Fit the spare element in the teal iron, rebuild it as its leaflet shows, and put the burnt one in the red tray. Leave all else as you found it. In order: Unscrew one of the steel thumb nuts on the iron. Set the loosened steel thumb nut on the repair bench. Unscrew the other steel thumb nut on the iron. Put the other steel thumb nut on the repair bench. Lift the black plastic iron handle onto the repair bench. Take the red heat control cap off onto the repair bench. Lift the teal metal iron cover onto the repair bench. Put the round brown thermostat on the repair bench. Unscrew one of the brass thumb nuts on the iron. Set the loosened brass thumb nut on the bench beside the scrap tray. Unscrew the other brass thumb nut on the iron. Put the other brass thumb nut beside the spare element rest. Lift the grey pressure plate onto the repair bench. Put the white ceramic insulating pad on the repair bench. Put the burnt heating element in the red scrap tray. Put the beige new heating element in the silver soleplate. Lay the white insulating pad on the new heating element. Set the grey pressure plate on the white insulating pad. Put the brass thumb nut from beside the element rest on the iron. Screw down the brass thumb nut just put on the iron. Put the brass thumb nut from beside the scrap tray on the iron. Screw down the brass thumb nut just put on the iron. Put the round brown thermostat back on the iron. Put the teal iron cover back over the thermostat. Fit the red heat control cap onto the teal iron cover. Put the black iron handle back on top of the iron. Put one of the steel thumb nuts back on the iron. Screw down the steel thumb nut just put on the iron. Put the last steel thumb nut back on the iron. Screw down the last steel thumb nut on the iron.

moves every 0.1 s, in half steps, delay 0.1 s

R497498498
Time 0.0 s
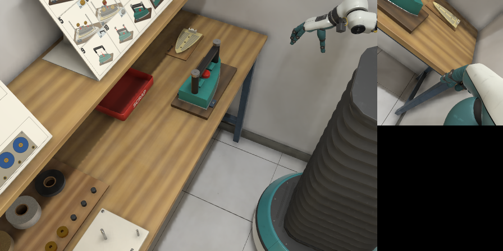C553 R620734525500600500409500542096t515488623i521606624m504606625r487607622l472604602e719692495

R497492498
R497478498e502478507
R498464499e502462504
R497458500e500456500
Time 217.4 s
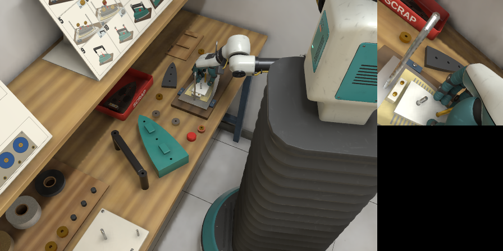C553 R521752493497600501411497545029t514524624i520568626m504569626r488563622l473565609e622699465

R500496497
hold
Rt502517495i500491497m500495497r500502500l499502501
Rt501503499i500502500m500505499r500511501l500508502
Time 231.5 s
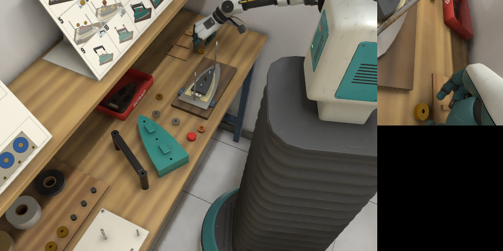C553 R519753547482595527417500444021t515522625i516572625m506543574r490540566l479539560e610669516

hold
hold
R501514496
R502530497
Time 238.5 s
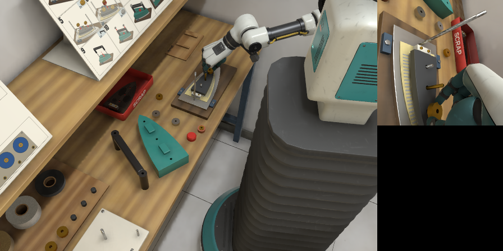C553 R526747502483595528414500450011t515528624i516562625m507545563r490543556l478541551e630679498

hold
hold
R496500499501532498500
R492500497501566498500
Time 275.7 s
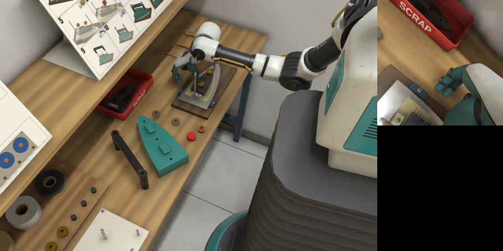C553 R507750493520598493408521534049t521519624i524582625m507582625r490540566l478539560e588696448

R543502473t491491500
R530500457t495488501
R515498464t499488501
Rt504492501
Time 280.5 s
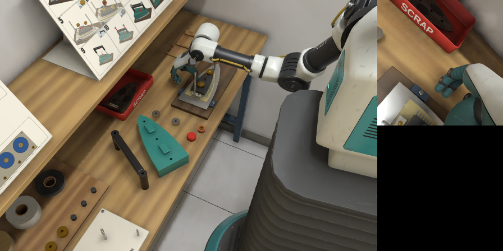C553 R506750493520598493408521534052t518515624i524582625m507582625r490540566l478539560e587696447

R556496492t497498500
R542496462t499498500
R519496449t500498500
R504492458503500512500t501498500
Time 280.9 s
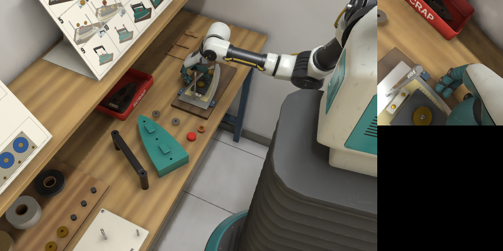C553 R515750491520598493408521534055t513513624i524582625m507582625r490540566l478539560e597697450

R503486480509500524500t502499500
R506484495511500528500t502499500
R507484498509500527500
R504490498
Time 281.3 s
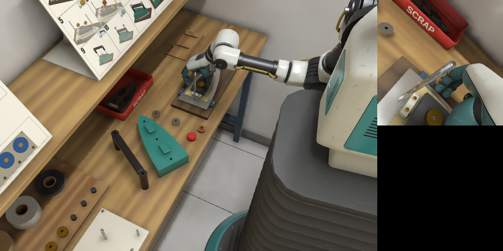C553 R515748487503600499406503534056t515511624i524582625m507582625r490540566l478539560e609698447

R501494498502500507500
R497496498
hold
hold
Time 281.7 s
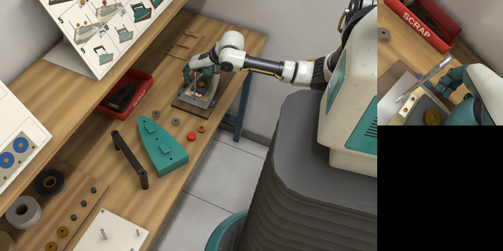C553 R515748487500600500406500534056t515511624i524582625m507582625r490540566l478539560e611698446

hold
R505498496t500506500i500494500m500494500
R508498496t500512500i500488500m500488500
R509498494t500512500i500488500m500488500
R506498495t500511500i500489500m500488500
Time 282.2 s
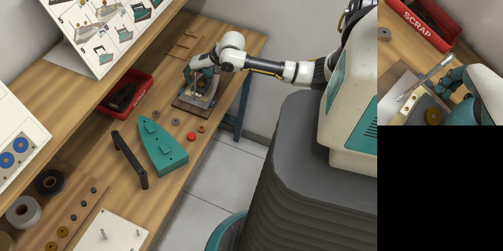C553 R516748487500600500406500534041t515518624i524574625m507574625r490540566l478539560e612698446

R505498496t500497500i500489500m500490500
R505498496t501501499i499501500m500501499
R505498496t501507498i499502500m499501499r500500498l501501498
R505498496t501520496i499495499m499495498r500500497
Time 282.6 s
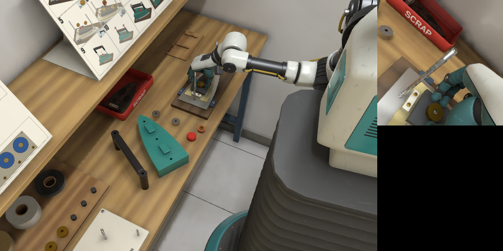C553 R517748486500600500406500534030t515521624i524566625m507566625r490540566l478539559e614698446

Rt500503501i500496501m500497501r500500501l500500501
R500496497500504500500t499495501m500498501r500500502
R498498499500508500500t499500500i500501500m500501500r500500502l500500501
R498498499500514500500t500509498i499497498m500497498r500500498l500500498
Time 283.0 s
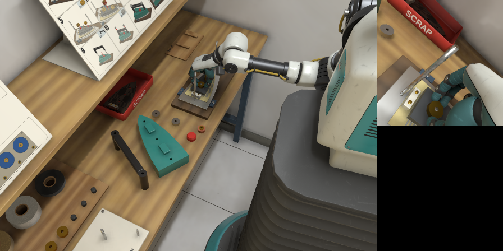C553 R518748486500600500406500535023t515526624i524565626m506564625r490540566l479539559e614698446

R500498497500540500500t501517496i499494498m500494498r500500497l501500497
R500498497500568500500t502517496i499492498m500493498r500500497l501500497
R498498499500586500500t502515496m500493498r500500497l501501497
R498498499501590498500t502515496i499492498m500492497r500500497
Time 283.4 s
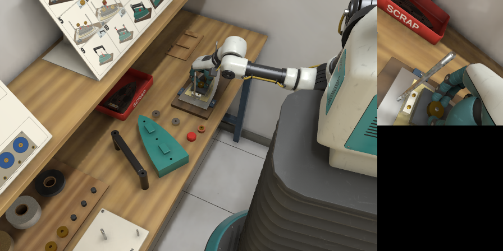C553 R518748486500600500423500564019t515529624i523563625m506564625r490540563l479539557e609702436

R498498499501590498500r500500497l500500498
R500498500501584498500r500500497l500500498
R500498500501556498500l500500498
Rr500501497l500501498
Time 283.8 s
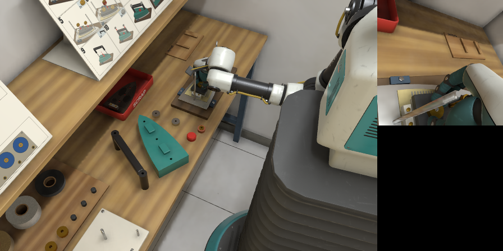C553 R518748486500600500465500594019t514529624i524563625m507563625r491540560l479540554e600704429

hold
hold
R501498498500498500500t501508498i500497499m500496499
R501498498500490500500t499500500i500499500m500500501r500499501l500499501
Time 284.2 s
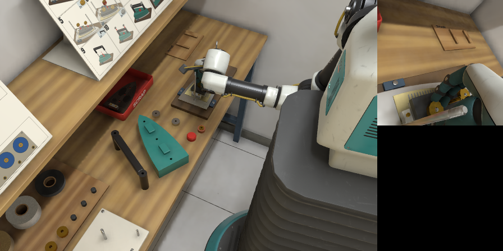C553 R518748486500600500475500597019t514529624i524562625m507563624r491541557l479541552e597704427

R500498500500456500500t500498500i500502500m500502500
R498498499500418500500t500496500i500504500m500504500
R501498498500396500500t500495500i500507500m500506500r500500502l500500502
R501496498502392501500i500506500r500500502l500500503
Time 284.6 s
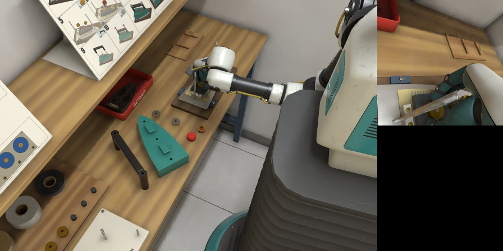C553 R518748486501600500442500582026t514525624i524565625m507566625r491540558l478540553e607703434

R500496497500392503500t501498500r499501504l500499504
R498494496499394502500m500502500r500500504l501499504
R498494496499398502500r500499503l501500503
R497496498499400502500r500500502
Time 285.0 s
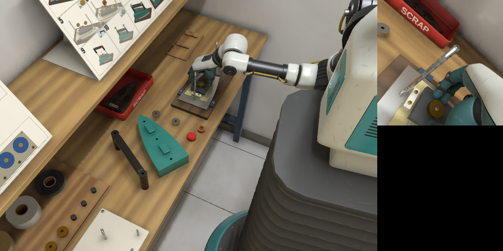C553 R518748486501600501403501523033t515523624i524570625m507570625r490540563l479539558e615696451

R498496499499400502500r500500502l500500501
R498494499497398500500l500500501
R500494497497418500500r500500502
R498494496499456502500
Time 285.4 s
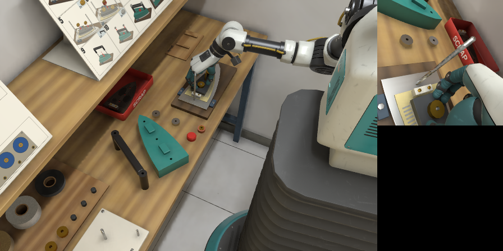C553 R518748486500600501410501457033t515522624i524570625m507571625r490540565l479539559e607689463

hold
hold
hold
Rt500505500i500496500m500495500
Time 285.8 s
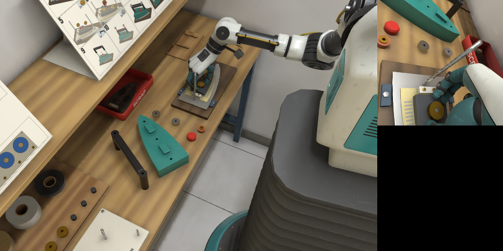C553 R518748486500600500415500447033t515522624i524570625m507571625r490540566l479539559e606689463

R498498499500502500500
R498498499500504500500i500496500m500495500
R500496497500506500500t500504500i500496500m500495500
R500496497500508500500t500499500i500496500m500496500
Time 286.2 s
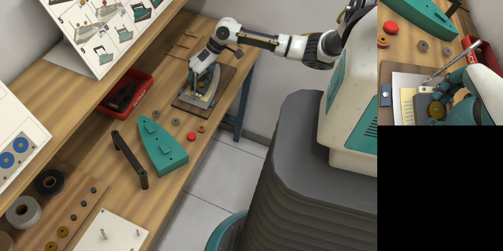C553 R518748486500600500414500448025t515526624i524566625m507566625r490540566l479539559e607689463

R501496498500516500500t500501500i500501500m499500500
R501498498500544500500t500506499i500499500m499499499r500501499l500500499
R501498498500574500500t501508498i499499499m500498498r500500497l500500497
R500498497500592500500t501509498i499496499m500496499l501500497
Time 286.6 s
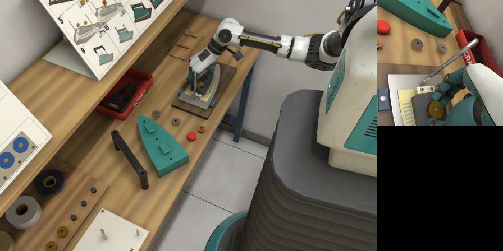C553 R518748486500600500406500467022t515528624i524565625m506564625r490540566l479539559e612691460

R500496497500596500500t501509498i499495499m500494498r500500497
R498496499502600501500t501510498m500493498r500500497l501501498
R498498499503602500500t502512497i499494498m500492497l500500498
R498498499503604500500t502513496i499493498r500500497l500500498
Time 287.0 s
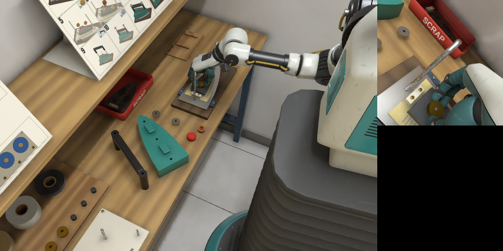C553 R518748486500600499405500532020t515529624i524564625m506564625r491540562l479540556e614699445

R498498499501608498500t502515496m499491497r500500497l500500498
R498496499501606498500m499492497l500501498
R498496499501606498500r499501497l500501498
R498496499503580500500t501515495l500501498
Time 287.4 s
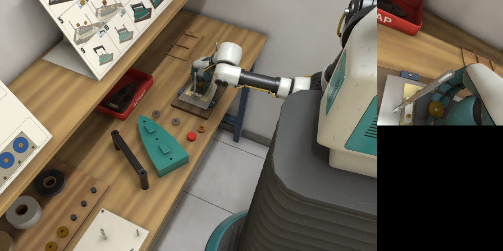C553 R518748486500600499450501586019t515529624i524563625m506563625r491540559l479540553e602703430

R498496499503544500500
hold
Rt503516495r500502499l500501499
hold
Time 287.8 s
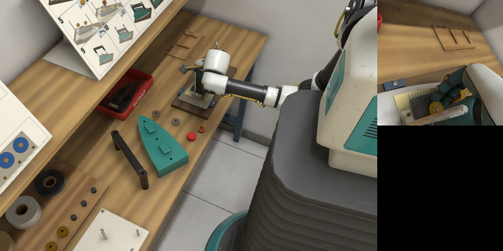C553 R518748486500600500476500597019t514529624i524563625m506563625r490541557l478541552e597704427

Rt502511497i499496499m500495498r500501500
R500496500500498500500t500503500i500499500m500498500r500499500l500499500
R500496500500488500500t500499500i500501500m500501500l500499501
R501496498500460500500t500497500i500503500m500504500r500499500
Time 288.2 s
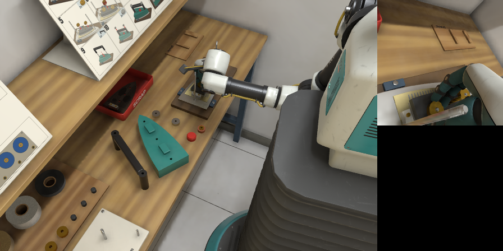C553 R518748486499600500475500597021t514528624i524563625m506563625r490541556l478541551e598704428

R500498497501430498500t500496500i500506500m500507500r500499501
R501498498500414500500t500495500i500506500m500507500r500499504l500500502
R501496498500410500500t501496500i500505500m500504500l501499505
R500496497500410500500t501499500r500500507
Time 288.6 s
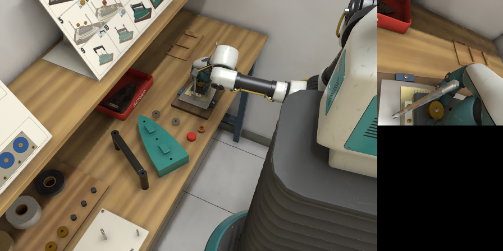C553 R518748487500600500434500575032t514523624i524569625m506570625r490540559l478541553e609702436

R498496496500418500500r500500505l500500502
R498496496499448502500r500501503l500500502
Rr500500502
R500498497r500500502
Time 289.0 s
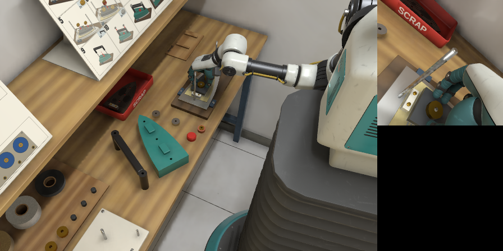C553 R518748486500600501408500539033t515523624i524571625m506571625r490540564l478540556e614699445

Rl500500502
Rt500501500m501499500l501499502
Rt500505500i500491500m501495500
hold
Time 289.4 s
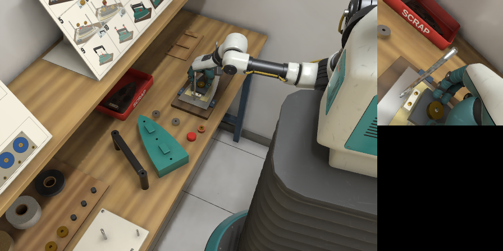C553 R518748486500600500408500538033t515523624i524571625m506571625r490540566l478540559e614698445

R498498499500502500500t500505500i500496500m500495500
R500498497500504500500t500504500i500497500m500495500
R500498497500506500500t500503499i500498499m500499499
R500498497500510500500t501507498i499496499m500498499r500500497l500500498
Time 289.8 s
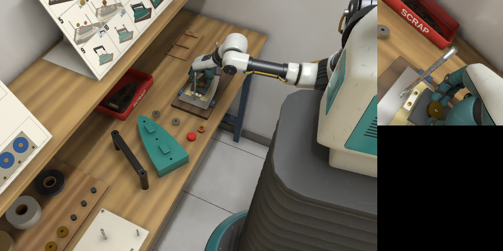C553 R518748486500600500408500540022t515527625i524564625m507564625r490540566l479539559e614699445

R500498500500536500500t501510497i499495498m499497498
R500498500501572498500t501510497m499496498r500500497l501500497
R498498499501600498500t501511498i499494499m499495499r500500497l501501497
R498496499501616498500m500495499r500500497
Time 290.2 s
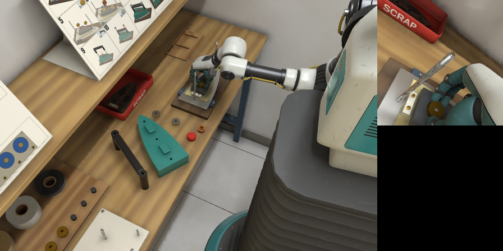C553 R518748486500600499426500567020t514529624i524563625m506564624r490540563l479539557e608702435

R498496499503606500500t502513497i498493498r500500497l500500498
R500496500503564500500t504514496i498492498m500494498r500500497l500500498
Rt505515495m500493497l500500498
Rr500501497l500501498
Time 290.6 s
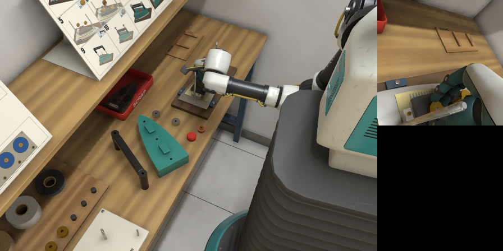C553 R518748486500600500474500597019t512529624i524562625m506564625r490540560l479540554e597704427

Rl500501498
Rt505513497i499494498m500495498
Rt502506499i499497499m500498499r500500501l500499500
Rt499499500i500501500m500501500r500499501l500499501
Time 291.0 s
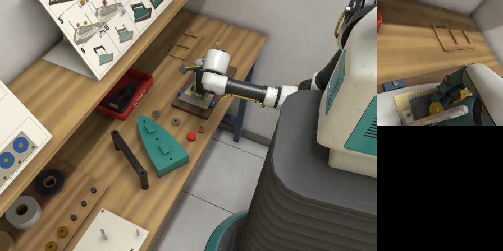C553 R518748486500600500476500597019t513529624i524562625m506563625r491541557l479541552e597704427

Rt499497500i500503500m500503500
Rt500496500i500505500m500505500
Rt501494500i499509500m500507500r500500502l500500503
Rt502495500r500499503
Rt502498500i500504500r499501505
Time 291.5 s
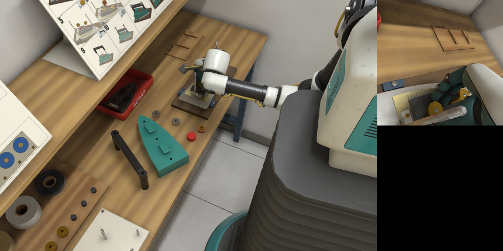C553 R518748487500600500476500597029t513524624i524567625m506568625r491540559l478540553e597704427

Rr500500504l500500502
R500484497
R501466496500496500500r500500502l500500502
R512458484497480500500r500500502
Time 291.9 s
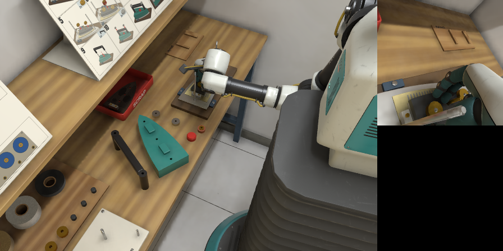C553 R518746486500600500475500597035t515522624i524571625m506571625r491540564l478540557e597704428

R526466469497462500500r500501502l501499503
R539480469498454499500l501500502
R541492479503458500500
R528498489502474501500
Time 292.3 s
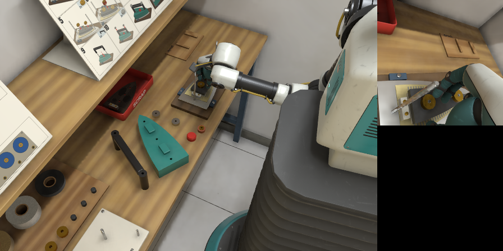C553 R523741482500600499453501588035t515522624i524571625m506571625r491540566l479539559e610704429

R514500495
R500498497500498500500
hold
hold
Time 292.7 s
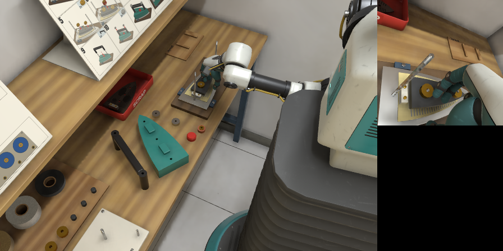C553 R526741481500600500446500584035t515522624i524571625m506571625r491540566l479539559e613703429

hold
hold
B498505500
B495515500
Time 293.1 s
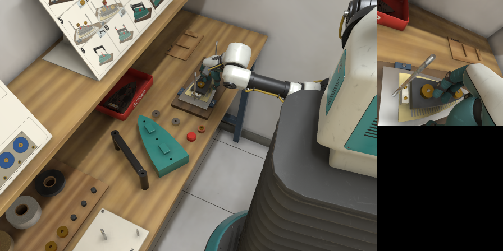C553 R526741481500600500446500584035t515522624i524571625m506571625r491540566l479539559e613703429

B491527500
B488537499
B486544499
B486545499
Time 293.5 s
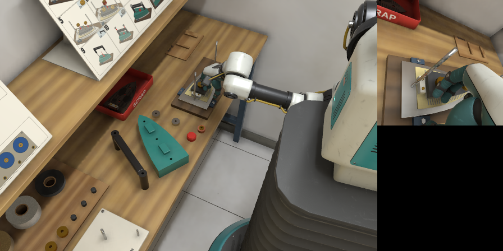C553 R527741465500600500446500584035t515522624i524571625m506571625r491540566l479539559e614703412

B486543500
B488537500
B491527500
B495515499
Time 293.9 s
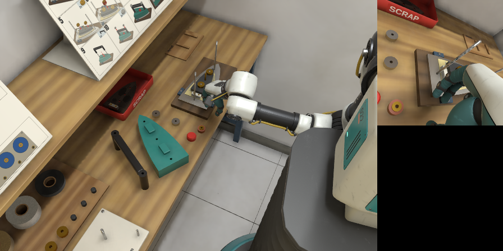C553 R528741448500600501446499584035t515522624i524571625m506571625r491540566l479539559e615703397

hold
hold
hold
hold
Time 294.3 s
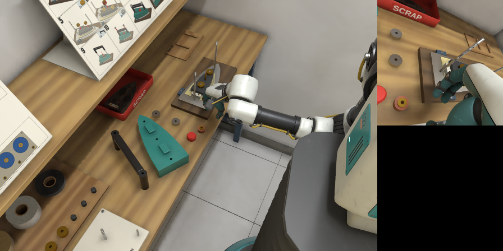C553 R528742448500600500446500584035t515522624i524571625m506571625r491540566l479539559e615703396

hold
hold
hold
hold
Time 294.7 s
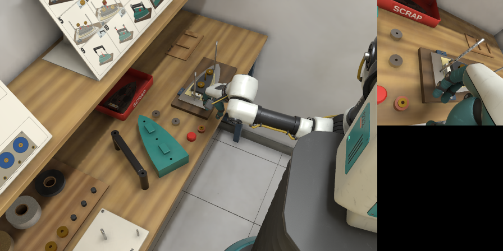C553 R528741447500600500446500584035t515522624i524571625m506571625r491540566l479539559e615703395

hold
R488510496500490500500t500497500i500503500m500503500
R477524490500480500500
R465538486500472500500
